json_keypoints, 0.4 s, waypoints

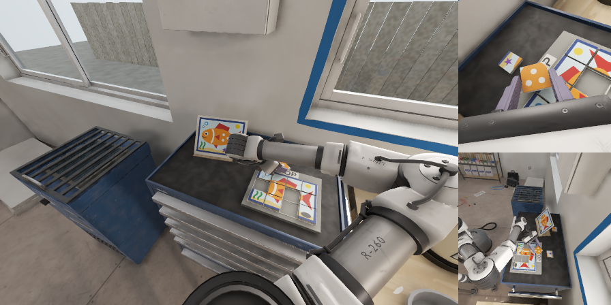R 708 -115 1026, 41 -65 -64, -85 -52 -1, 49. Base. Camera 253 11 1468, 74 9 -66, 13 -99 0
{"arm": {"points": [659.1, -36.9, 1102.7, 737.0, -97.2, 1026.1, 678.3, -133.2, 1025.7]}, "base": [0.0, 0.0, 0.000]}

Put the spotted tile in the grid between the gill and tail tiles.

{"arm": {"points": [646.9, -39.2, 1102.8, 689.8, -125.8, 1025.8, 631.5, -134.5, 1025.7]}}
